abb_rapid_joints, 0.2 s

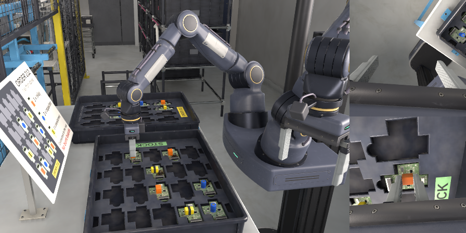R joints -21 58 -4 80 -21 52 34, 531 -31 53, 0 -1 -100, 0 -100 1, 20. L joints 18 -18 -28 107 -23 75 -14, 187 485 275, 0 -1 -100, 48 -88 0, 110. Torso joints 516. Base. Camera 554 1011 624, -15 -91 -39, -99 16 1
T_ROB_R: MoveAbsJ [-21.4,57.8,-3.5,79.5,-20.7,51.6,33.5], vmax, fine, tool0;
T_ROB_R: g_MoveTo 20.0;
T_ROB_L: MoveAbsJ [17.8,-17.6,-27.9,107.0,-22.6,75.1,-13.9], vmax, fine, tool0;
T_ROB_L: g_MoveTo 110.0;
Set_torso [515.8];
Set_base [0.0,0.0,0.0];

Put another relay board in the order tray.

T_ROB_R: MoveAbsJ [-21.6,56.6,-3.4,79.6,-20.4,52.6,33.5], vmax, fine, tool0;
T_ROB_R: g_MoveTo 12.1;
